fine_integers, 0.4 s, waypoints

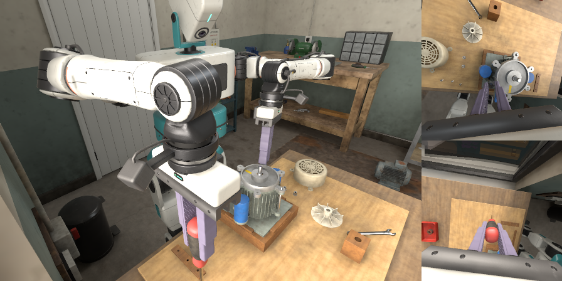R 580 -302 260, 0 0 -100, -98 -17 0, 28. L 394 54 186, 12 -17 -98, 46 -86 21, 18. Base. Camera 806 -425 597, -72 49 -49, 57 82 -2
58035,-30172,26002,-24048,20196,10,2847,39398,5372,18621,28513,7101,1147,1829,0,0,0

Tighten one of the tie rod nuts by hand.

58047,-30187,26031,-24048,20199,11,33,39421,5350,18633,22660,18645,-200,1828,-1,-4,-5
